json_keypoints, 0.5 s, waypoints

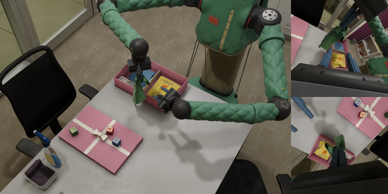R 787 -151 1095, 0 -1 -100, 74 -68 0, 2. L 799 -19 1074, -41 -81 -43, -86 19 47, 45. Base. Camera 1670 474 2324, -51 -34 -79, -56 83 1
{"right": {"points": [786.7, -150.3, 1215.1, 778.3, -143.7, 1095.1, 794.8, -158.9, 1095.2]}, "left": {"points": [848.5, 77.5, 1125.1, 771.3, -13.0, 1089.1, 827.2, -25.4, 1058.8]}, "base": [0.0, 0.0, 0.000]}

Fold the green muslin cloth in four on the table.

{"right": {"points": [786.7, -141.6, 1215.6, 778.8, -135.4, 1095.6, 794.5, -147.8, 1095.6]}, "left": {"points": [851.4, 53.6, 1120.5, 770.1, -36.1, 1092.5, 823.0, -49.8, 1057.6]}, "base": [0.0, 0.2, 0.000]}
